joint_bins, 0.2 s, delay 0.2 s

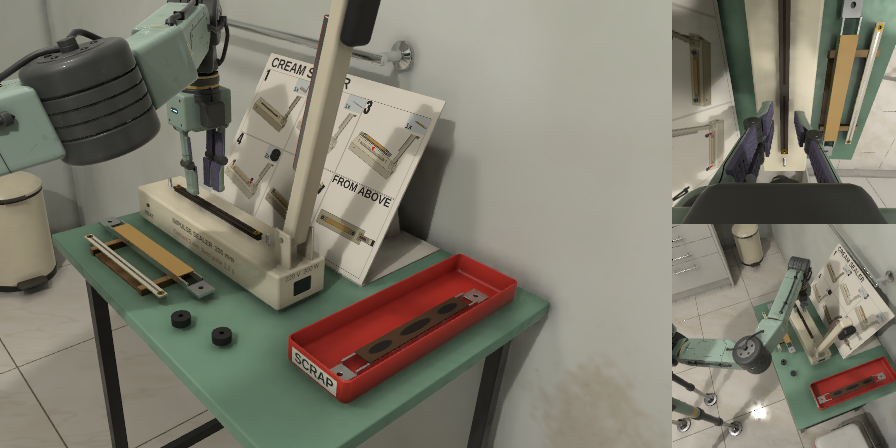R joints 65 107 -88 90 107 -92 139, 743 -169 111, 0 0 -100, -92 39 0, 27. Torso joints 531. Base. Camera 11 -690 477, 83 33 -44, 39 -92 5

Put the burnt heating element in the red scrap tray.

128 126 127 129 126 129 128 57 128 128 128 128
